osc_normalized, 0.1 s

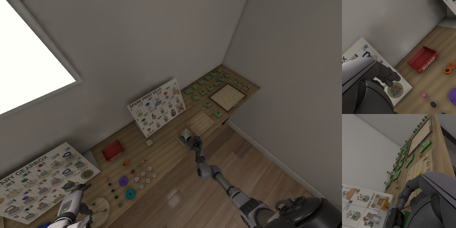R 431 -300 74, 95 31 -1, 30 -94 -16, 14, tips 15 25 109, 22 64 110, 5 45 63, -12 43 56, -28 40 51. L 369 319 220, 0 0 -100, -100 0 0, 96, tips 15 12 123, 26 -105 124, 5 -106 125, -16 -106 122, -40 -102 103. Base. Head -28 58. Camera 221 -32 910, 47 -25 -85, -47 -88 0

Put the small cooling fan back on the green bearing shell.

[0.017, -0.002, -0.004, 0.013, -0.008, 0.014, 1.00, 0.000, 0.000, 0.000, 0.000, 0.000, 0.000, 0.000, 0.000, 0.000, 0.000, 0.000, 0.000, 0.000, 0.000, 0.000, 0.000, 0.000, 0.000, 0.000, 0.000, 0.000, -1.00, 0.000, 0.000, 0.000, 0.000, 0.000, 0.000, 0.000, 0.000, 0.000, 0.000, 0.000, 0.000, 0.000, 0.000, 0.000, 0.000, 0.000, 0.000, 0.000, 0.000]
